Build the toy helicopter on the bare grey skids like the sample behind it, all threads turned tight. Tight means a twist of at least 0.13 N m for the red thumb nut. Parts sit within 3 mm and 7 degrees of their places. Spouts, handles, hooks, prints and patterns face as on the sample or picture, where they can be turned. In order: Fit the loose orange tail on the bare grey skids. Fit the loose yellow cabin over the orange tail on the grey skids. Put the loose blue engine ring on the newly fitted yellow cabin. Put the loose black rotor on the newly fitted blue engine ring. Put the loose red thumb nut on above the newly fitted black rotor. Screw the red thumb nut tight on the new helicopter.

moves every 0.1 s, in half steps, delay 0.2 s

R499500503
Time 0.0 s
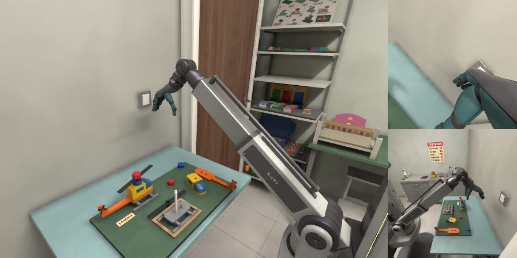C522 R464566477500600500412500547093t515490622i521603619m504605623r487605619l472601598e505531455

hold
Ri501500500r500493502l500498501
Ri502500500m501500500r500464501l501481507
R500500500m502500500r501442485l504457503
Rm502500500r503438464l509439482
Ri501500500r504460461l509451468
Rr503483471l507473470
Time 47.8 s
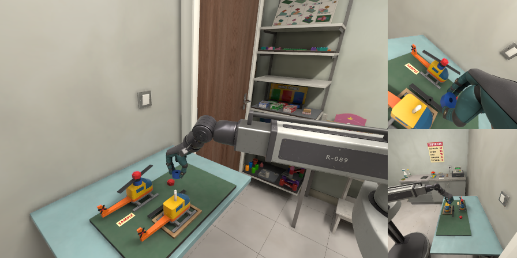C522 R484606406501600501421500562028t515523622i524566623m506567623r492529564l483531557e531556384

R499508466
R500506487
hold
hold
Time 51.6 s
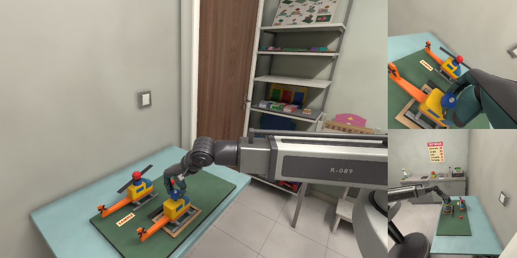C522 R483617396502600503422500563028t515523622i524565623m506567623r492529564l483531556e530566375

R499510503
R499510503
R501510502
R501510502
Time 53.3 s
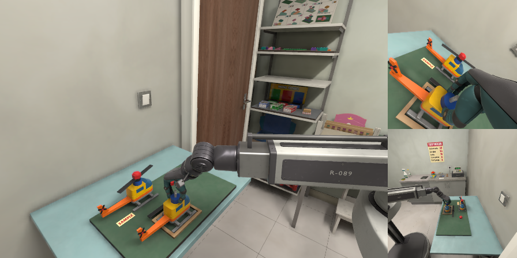C522 R483621396502600503422500563033t515520622i524567623m506569623r493529564l483531557e530569375

R504480505t500494500i500510500m500510500r499501510l500500509
R511466509t500498500i500507500l500499508
R525464519t500501500r499502508l500501509
R541472532498500501500l499501506
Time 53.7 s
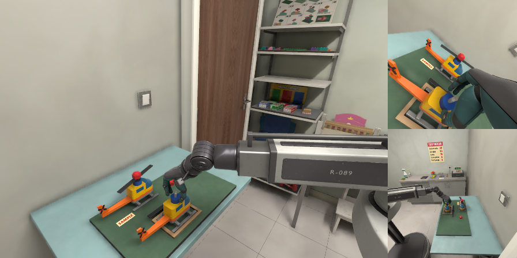C522 R484618397502600503423499564049t515514622i524577623m506578623r492529571l483531562e531565375

R544494548
R538524561498502501500r500501501
R518552572498502501500l500501502
R494572580498502501500
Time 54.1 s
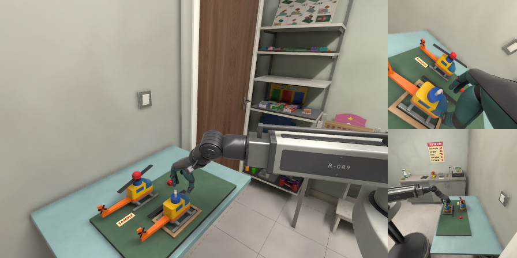C522 R492615404501600502423500564049t515515622i524579623m506580623r491531577l482531569e539565383

R474576583
R464570580500502500500
R468552560501502502500
R479532537
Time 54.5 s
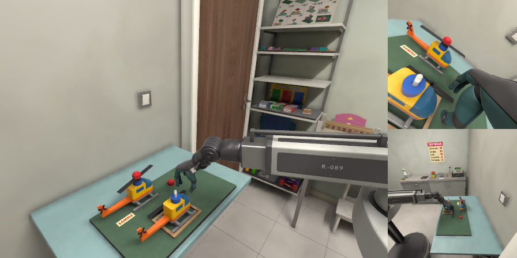C522 R490629421501600500424501565049t515515622i524579623m506580623r492532578l482532570e534577397

R489514517
hold
R499500503
hold
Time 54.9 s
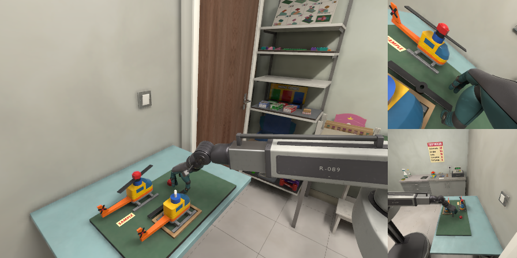C522 R486636428500600501424500565049t515515622i524579623m506580623r492532578l482532570e531581401

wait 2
R501504502t500503500i500497500m500496500
R501510502497498499500t500505500i500495500m500494500
R501518502t500504500
R498522501i500494500m500494500
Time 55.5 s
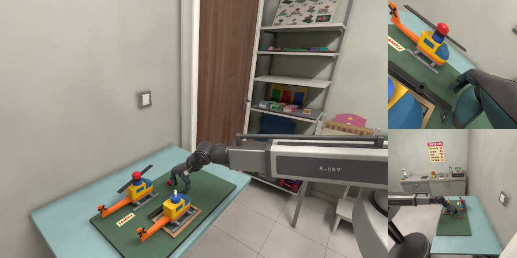C522 R486636428500600501424500565046t515517622i524578623m506578623r492532578l482532570e531581402

R498524501t500501500i500495500
R500522500t500502500
R501518502t500504500
R501514502t500502500
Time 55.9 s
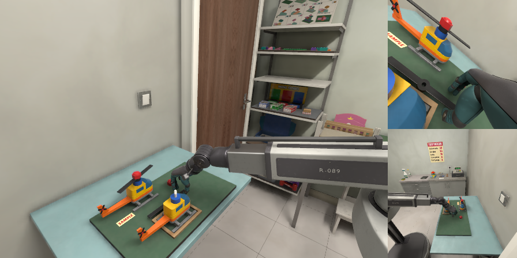C522 R486641428501600500424501565036t515520622i524571623m506571623r492532578l482532570e531585402

R499508503t500505499i499497500m500497499
R499504503t500502500i499500500m500500499
Rt500502500i500501500
Rm500501500
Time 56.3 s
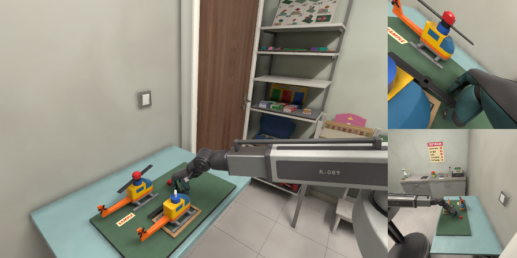C522 R486643428501600500424501565030t515524622i523569623m506569623r492532578l482532570e531587402

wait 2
Rt500503500i500495500m500498500
Rt500505500i500494500m500496500
Ri500494500
Rt500504500i500494499m500496500
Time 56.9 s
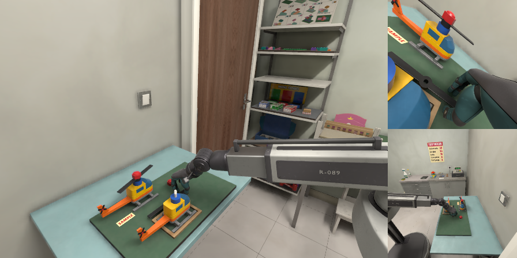C522 R486643428501600500424501565028t515526622i524568623m506569622r492532578l482532570e531587402

Rt500504500i500494499m500496500
Rt500504500i500495499m500496500
Rt500504500i500498500m500496500
Rt500499500i500503501m500496501
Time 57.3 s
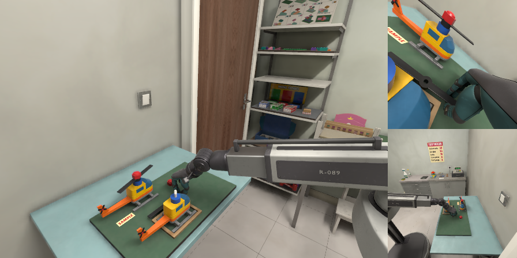C522 R486643428501600500424501565017t515531622i524561622m506564622r492532578l482532570e531587402

Rm500496500
Rt500505498i499500500m500499499
Rt501512496i499496499m500498498r500499497l501500498
Rt501517495i499493499m500496498r500499496l502499496
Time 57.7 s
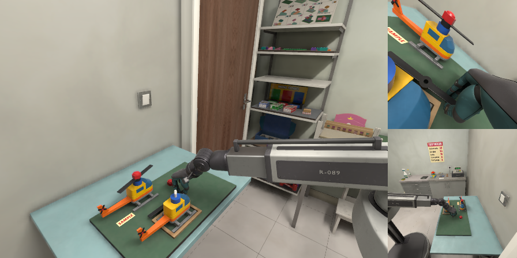C522 R486643428501600500424501565017t515530622i524563623m506560623r492532578l482532570e531587402

R499502503t501513496m500494498r500499496
R494500508i499493498m499493497r500499496l502499496
R489500517r500499496l501499496
R483500525r500499496l501499496
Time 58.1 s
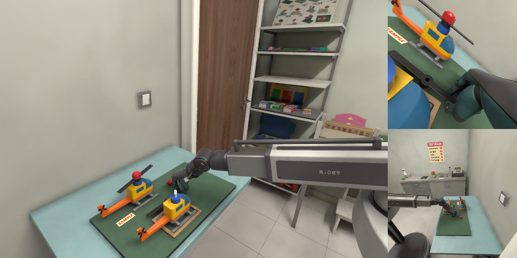C522 R486643428501600500424501565013t516534621i524562623m507562623r492531575l483531566e530587403

R483500525m500493497r500499496l501499496
R486500520r500499496l501500497
R492500513
Rr500499496l500500498
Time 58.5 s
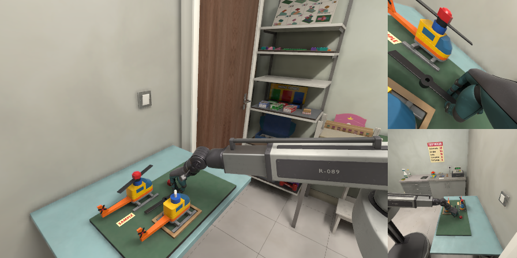C522 R482643432501600500424501565013t516534622i523562622m506561622r492529570l484530561e527587407

hold
Rr500500496l500501498
hold
Rt500506498i500497499m500497498r500500499l500501500
Rt500501500i500501500m500500501r500500502l500499501
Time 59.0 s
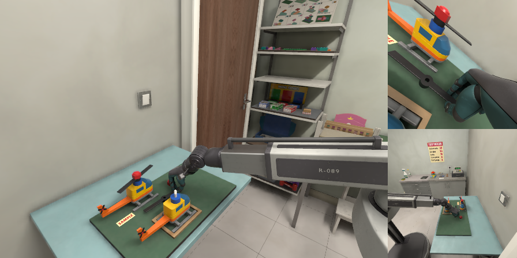C522 R482643433501600500424501565013t516534622i523562622m506561622r492529566l483530557e526587407

Rt500499500m500501500r500500502l500499501
Rr500500501
R497500499t500499500i500501500m500501499
R492500494t500499500
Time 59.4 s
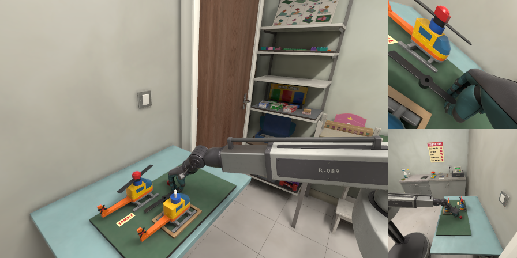C522 R482643433501600500424501565016t515532622i523563623m506563623r492529568l483530558e526587407

R481500481t500495500i500505500m500505500l500500501
R467500465500502500500t500491500i500509501m500508501r500500503l500500502
R457502454501504502500t500489500i500512501m500511501r499502505l500501508
R454502452i500509500r499501506l500501506
